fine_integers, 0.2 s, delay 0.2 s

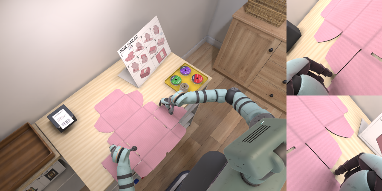R 521 -196 20, -11 0 -99, 99 0 -11, 57, tips 13 -9 104, 12 83 105, 5 37 63. L 523 206 19, -12 0 -99, -99 0 12, 61, tips 13 11 103, 13 -90 104, 6 -36 63. Base. Camera 179 330 1131, 39 -38 -84, -72 -69 -2
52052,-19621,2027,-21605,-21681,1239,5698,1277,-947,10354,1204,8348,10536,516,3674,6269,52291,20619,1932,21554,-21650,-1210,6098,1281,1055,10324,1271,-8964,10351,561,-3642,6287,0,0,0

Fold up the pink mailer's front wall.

47661,-16169,4895,-21217,-23143,-206,3704,1277,253,9754,1260,7025,9252,471,3650,6222,52472,18804,5017,19333,-23654,-1113,5998,1277,1032,10332,1249,-8953,10412,563,-3641,6277,5,5,1
